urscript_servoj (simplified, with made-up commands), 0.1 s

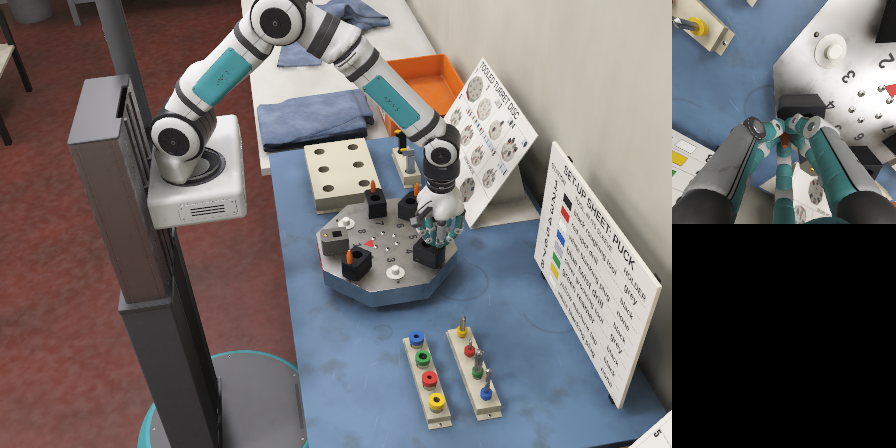R joints 19 37 101 1 42 -99, 580 -171 156, 1 1 -100, 17 98 1, 8, tips 0 -9 147, 10 -3 147, 7 11 148, -8 11 147, -11 -3 147. Torso joints 818. Base. Camera 245 -1310 1192, 7 77 -64, 99 -15 -6
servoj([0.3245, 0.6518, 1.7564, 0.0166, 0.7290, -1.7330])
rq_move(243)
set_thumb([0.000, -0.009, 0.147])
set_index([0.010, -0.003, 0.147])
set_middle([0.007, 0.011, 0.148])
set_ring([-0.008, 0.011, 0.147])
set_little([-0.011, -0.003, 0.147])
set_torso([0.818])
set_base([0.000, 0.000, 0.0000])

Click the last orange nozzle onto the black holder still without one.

servoj([0.3282, 0.6653, 1.7524, 0.0278, 0.7218, -1.7447])
rq_move(255)
set_thumb([0.000, 0.005, 0.138])
set_index([-0.009, 0.004, 0.134])
set_middle([-0.008, -0.008, 0.133])
set_ring([0.006, -0.006, 0.133])
set_little([0.009, 0.005, 0.133])
set_base([0.000, 0.000, 0.0001])
